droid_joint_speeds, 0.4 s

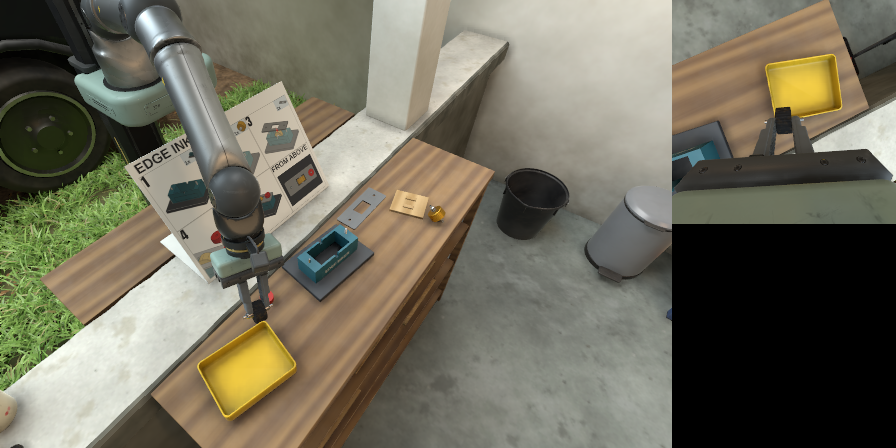R joints 13 70 -13 51 4 43 1, 754 -270 117, 23 -23 -95, -35 -93 14, 21. Torso joints 566. Base. Camera 1079 -460 732, -40 53 -75, 80 60 0

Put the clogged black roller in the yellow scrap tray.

[0.06, 0.19, -0.21, -0.11, 0.22, -0.23, 0.80, 1.00, 0.000, 0.000, 0.000, 0.000]
